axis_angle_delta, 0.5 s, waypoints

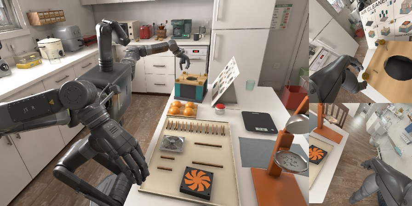R 274 -455 1068, 0 0 -100, 94 -35 0, 96, tips 15 -12 123, 21 106 124, 4 106 125, -13 107 122, -28 104 102. L 347 719 952, 0 0 -100, -73 -69 0, 35, tips 15 -21 124, 24 -71 125, 7 -72 125, -10 -40 66, -21 -39 60. Base. Camera 444 -799 1452, -21 86 -47, 98 20 -6

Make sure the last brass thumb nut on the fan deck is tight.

right position: 0.0 0.0 0.0
left position: 0.3 1.0 -3.3; rotation: -0.02 -0.02 1.00 3.0; gripper: 3.5; thumb: 0.0 0.0 0.0; index: 0.0 0.0 0.0; middle: 0.0 0.0 0.0; ring: 0.0 0.0 -0.1; little: -0.1 0.0 0.0
base: 0.0 0.0 0.0
